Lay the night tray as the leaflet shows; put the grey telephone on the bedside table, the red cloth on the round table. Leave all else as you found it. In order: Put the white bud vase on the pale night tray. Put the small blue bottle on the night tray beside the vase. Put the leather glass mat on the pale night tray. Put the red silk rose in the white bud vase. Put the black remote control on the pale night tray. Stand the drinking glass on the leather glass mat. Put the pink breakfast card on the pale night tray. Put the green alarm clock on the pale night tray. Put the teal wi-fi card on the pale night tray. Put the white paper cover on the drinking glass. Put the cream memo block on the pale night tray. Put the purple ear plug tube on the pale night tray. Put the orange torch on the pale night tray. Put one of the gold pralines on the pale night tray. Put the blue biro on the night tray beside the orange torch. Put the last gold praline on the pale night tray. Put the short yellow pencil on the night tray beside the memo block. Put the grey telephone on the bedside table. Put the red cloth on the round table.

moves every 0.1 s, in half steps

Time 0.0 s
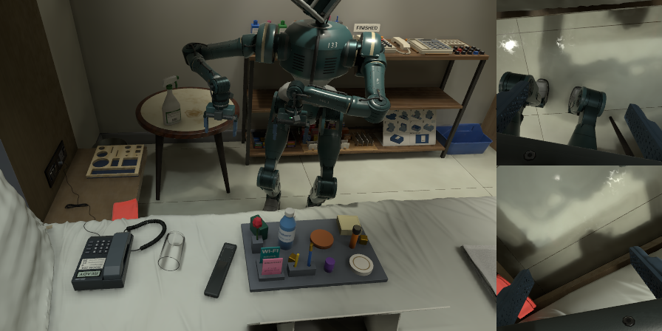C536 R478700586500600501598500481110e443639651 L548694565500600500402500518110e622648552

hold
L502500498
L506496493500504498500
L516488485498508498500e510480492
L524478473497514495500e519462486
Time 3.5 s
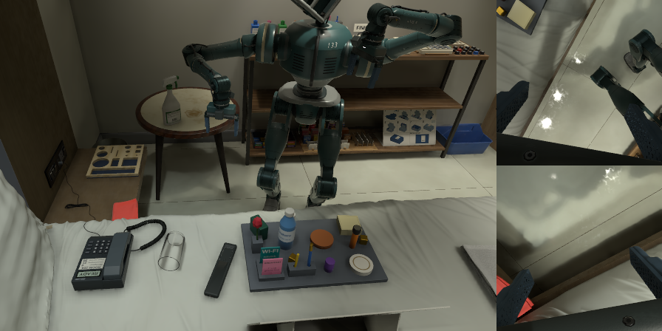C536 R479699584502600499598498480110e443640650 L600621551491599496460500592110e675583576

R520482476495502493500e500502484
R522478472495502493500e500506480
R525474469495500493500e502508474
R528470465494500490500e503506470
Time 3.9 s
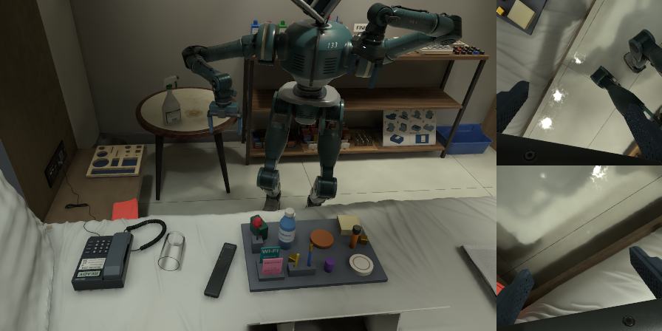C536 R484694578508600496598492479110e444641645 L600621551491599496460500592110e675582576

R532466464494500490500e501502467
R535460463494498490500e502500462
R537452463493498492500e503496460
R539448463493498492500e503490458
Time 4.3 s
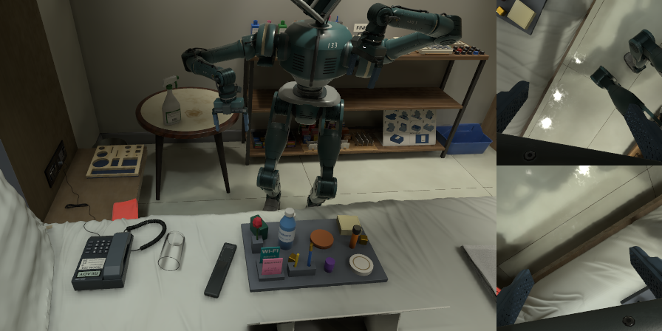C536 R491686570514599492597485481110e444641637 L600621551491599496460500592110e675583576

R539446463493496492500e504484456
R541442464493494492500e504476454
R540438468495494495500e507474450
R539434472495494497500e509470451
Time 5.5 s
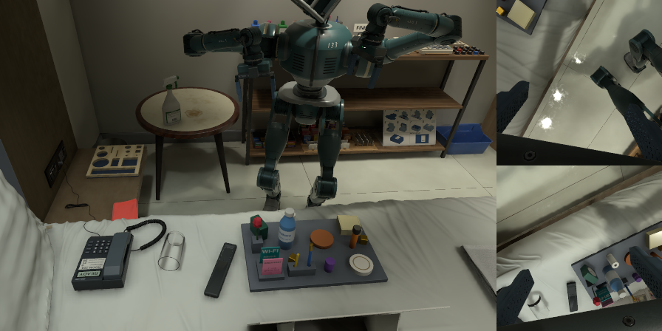C536 R513644557514597482599485493110e451614612 L600621551491599496460500592110e675582576

R518440502496500509500e519436490
R513446505496500509500e517440498
R511450506496502509500e516444501
R510454508496504509500e516448503
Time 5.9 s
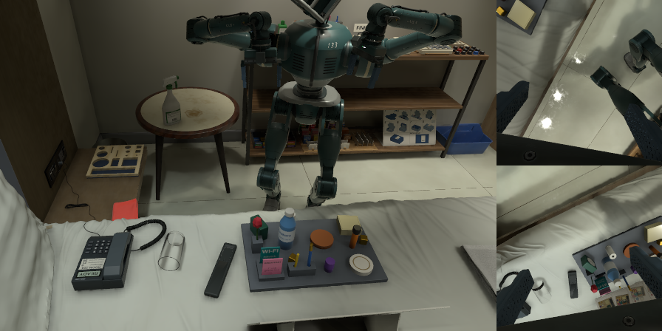C536 R516634557508598479599491493110e455601611 L600621551491599496460500592110e675582576

R508458508496504509500e515454505
R507464508496502507500e515460507
R505470507496502507500e512466509
R505474507497502505500e510470508
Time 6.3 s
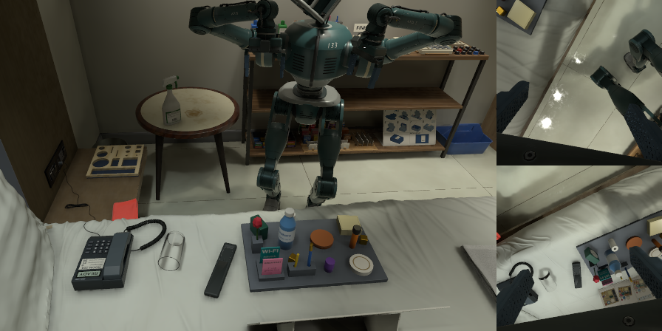C536 R518624559500597476600497491110e458592613 L600621551491599496460500592110e675583576

R503480507497504505500e508476508
R501486504e507484506
R502492502e503490503
hold
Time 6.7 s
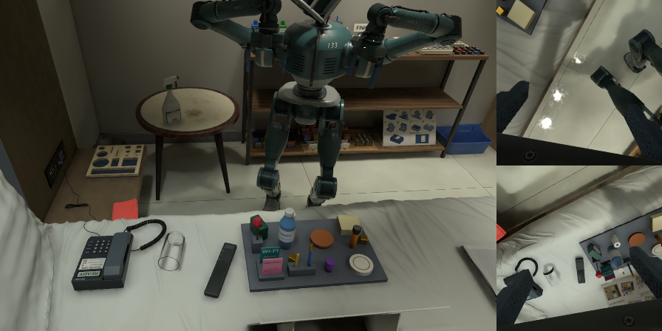C536 R518621560497597474599500489110e459588614 L600621551491599496460500592110e675582576

hold
hold
hold
hold
R500506500e500506500 L500506500e502508500
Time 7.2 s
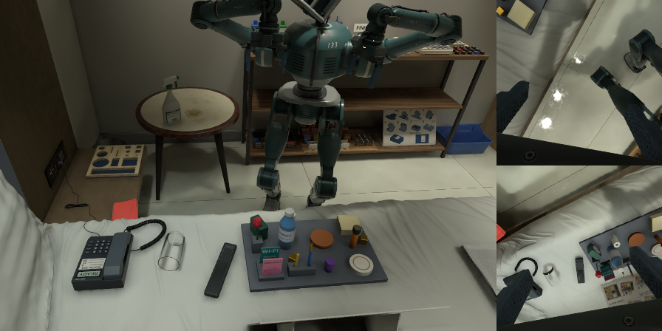C536 R518621560498597474599500489110e459588614 L600621551491599496460500592110e675582576

R500516500e500516500 L500516500e502516500
R500526500e500526500 L500526500e500526500
R500532500e500534500 L500532500e500534500
R500542500e500540500 L500542500e502542500
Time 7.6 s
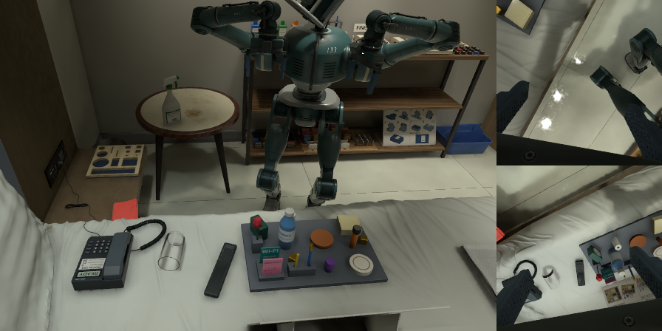C536 R518627560498597474599500489110e459593614 L600627551491599496460500592110e675587576

R500550500e498544500 L500550500e502546500
R500550500e498546500 L500552500e502546498
R500544500e500544500 L500544500e502544500
R500544500e500544500 L500544500e500544500
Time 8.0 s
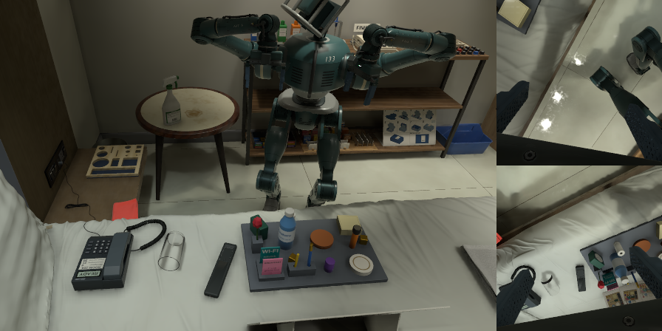C536 R518638560498597474599500489110e459602614 L600638551491599496460500592110e676597576

R500544500e500542500 L500542500e500544500
R500544500e500542500 L500544500e500542500
R500540500e500542500 L500540500e500542500
R500540500e500542500 L500540500e500542500
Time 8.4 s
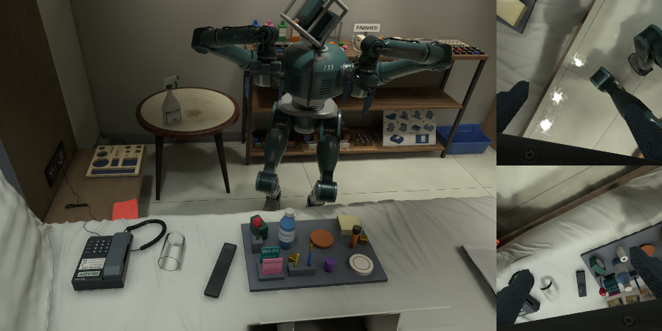C536 R518647560498597474599500489110e459611614 L600647551491599496460500592110e676606576

R500540500e500542500 L500540500e500542500
R500542500e500542500 L500542500e500542500
R500540500e500542500 L500540500e500542500
R500542500e500542500 L500542500e500542500
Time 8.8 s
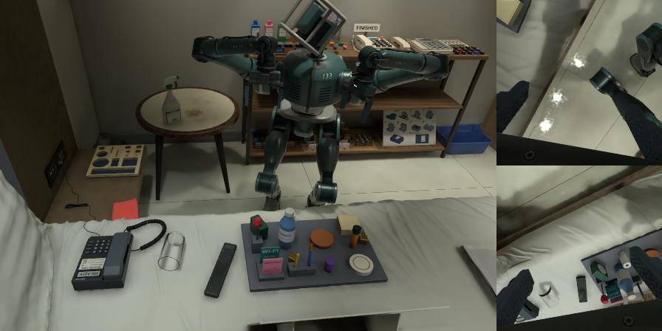C536 R518656560498597474599500489110e459621614 L601656551491599496460500592110e676615576

R500540500e500540500 L500542500e500540500
R500542500e500540500 L500542500e500540500
R500540500e500540500 L500538500e500540500
R500540500e500540500 L500538500e500540500
